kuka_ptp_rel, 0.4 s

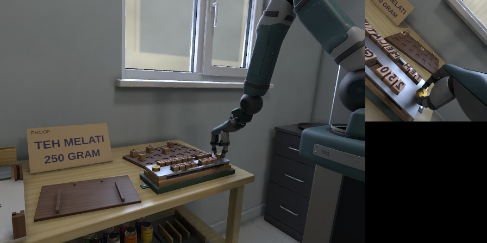R joints 88 32 137 -25 0, 94 -428 69, 0 1 -100, 4 -100 -1, 11, tips 13 29 125, 17 64 126, 7 44 70. Torso joints 626. Base. Camera 724 213 365, -56 -80 -20, -82 56 5

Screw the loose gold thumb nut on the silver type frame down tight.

GRIP(17.5)
SET_thumb({thumb_x -1.3, thumb_y -16.5, thumb_z 3.3})
SET_index({index_x -2.2, index_y 17.8, index_z 3.2})
